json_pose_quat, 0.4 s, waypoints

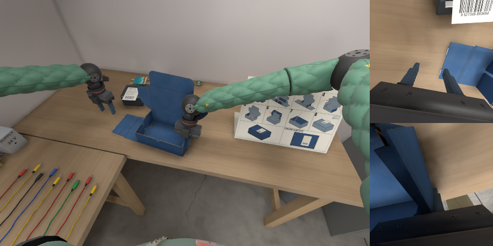R 552 18 25, -37 12 -92, -31 -95 0, 9. L 725 423 81, -1 0 -100, -32 -95 0, 59. Base. Head 2 48. Camera 139 7 657, 66 2 -75, 3 -100 0
{"right": {"position": [0.552, 0.018, 0.025], "rotation": [0.029, -0.968, 0.156, 0.194], "gripper": 0.009}, "left": {"position": [0.725, 0.423, 0.081], "rotation": [0.000, 0.987, -0.161, -0.005], "gripper": 0.059}, "base": [0.000, 0.000, 0.000], "head": [0.034, 0.837]}

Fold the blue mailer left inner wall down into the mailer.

{"right": {"position": [0.547, 0.018, 0.014], "rotation": [0.034, -0.961, 0.151, 0.227], "gripper": 0.000}, "left": {"position": [0.728, 0.427, 0.015], "rotation": [0.001, 0.987, -0.161, 0.001]}, "base": [0.000, 0.000, 0.001], "head": [0.036, 0.836]}
